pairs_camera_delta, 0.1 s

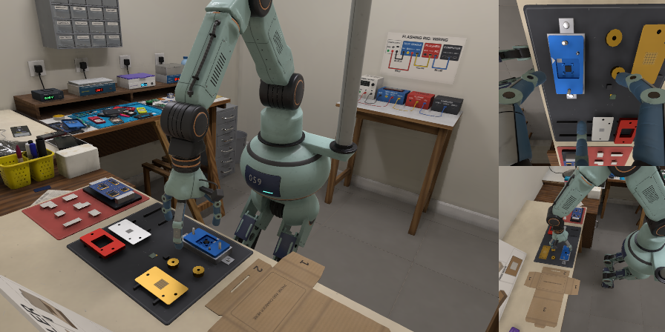R -142 139 776, -6 91 41, -92 12 -38, 115, tips 0 -67 147, 56 32 146, -56 32 146. Base. Camera 514, 6 -91 -41

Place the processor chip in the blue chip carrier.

position x=-27 y=+6 z=-12 rotation rx=-0.1 ry=+0.0 rz=+0.1 grip=-19 thumb thumb_x=+0 thumb_y=+6 thumb_z=+0 index index_x=-11 index_y=-7 index_z=+0 middle middle_x=+11 middle_y=-6 middle_z=+0 | base forward=+0 left=+0 turn_left=+0.0
